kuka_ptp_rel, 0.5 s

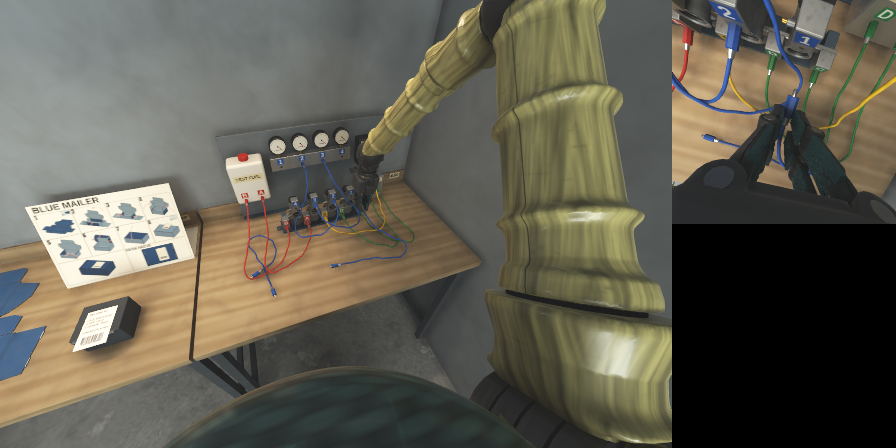R joints 133 19 6 99 -32 -31 14, 793 -332 168, 11 0 -99, 4 -100 1, 12. Torso joints 757. Base. Head -17 44. Camera 130 -24 760, 69 -21 -69, -29 -96 0

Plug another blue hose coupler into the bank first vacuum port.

PTP_REL {A1 -2.56, A2 0.05, A3 1.18, A4 -2.27, A5 -0.93, A6 -0.14, A7 0.76}
GRIP(0.4)
